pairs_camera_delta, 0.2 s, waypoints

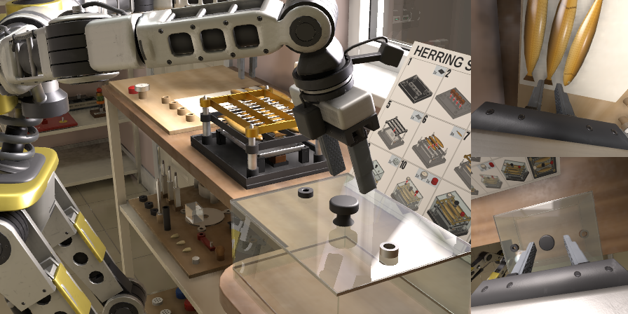R 145 20 850, 30 83 47, 44 32 -84, 55. L 31 -230 1865, -2 89 45, -90 18 -39, 22. Base. Camera 539, -3 -93 -37

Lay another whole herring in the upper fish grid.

R: position x=+0 y=+0 z=+0 | L: position x=+2 y=+8 z=+4 | base forward=+0 left=+0 turn_left=+0.0
